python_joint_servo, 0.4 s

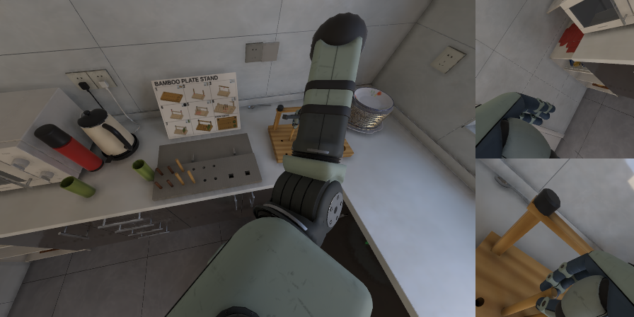R joints 147 43 -61 104 -13 14 -2, 268 -662 939, -1 0 -100, 47 -88 0, 5, tips 13 31 104, 20 48 106, 5 48 105, -8 35 49. L joints 157 -8 -58 120 -31 -10 6, 411 455 1155, 0 0 -100, -82 -58 -1, 81, tips 13 10 103, 18 -89 104, 3 -89 105, -11 -90 102. Torso joints 781. Base. Head -48 56. Camera 100 -54 1501, 37 -41 -83, -74 -67 0
right.servo_j([2.561, 0.757, -1.061, 1.823, -0.235, 0.239, -0.035])
right.gripper.move(0.005)
right.move_thumb(0.013, 0.031, 0.104)
right.move_index(0.020, 0.048, 0.106)
right.move_middle(0.005, 0.048, 0.105)
right.move_ring(-0.008, 0.035, 0.049)
left.servo_j([2.741, -0.141, -1.009, 2.102, -0.539, -0.180, 0.106])
left.gripper.move(0.081)
left.move_thumb(0.013, 0.010, 0.103)
left.move_index(0.018, -0.089, 0.104)
left.move_middle(0.003, -0.089, 0.105)
left.move_ring(-0.011, -0.090, 0.102)
torso.move(0.781)
base.move(0.000, 0.000, 0.000)
head.move(-0.837, 0.986)

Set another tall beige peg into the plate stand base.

right.servo_j([2.559, 0.763, -1.064, 1.833, -0.240, 0.254, -0.042])
right.gripper.move(0.000)
right.move_thumb(0.014, 0.036, 0.102)
right.move_index(0.019, 0.045, 0.104)
right.move_middle(0.005, 0.046, 0.104)
right.move_ring(-0.008, 0.036, 0.048)
head.move(-0.835, 0.986)
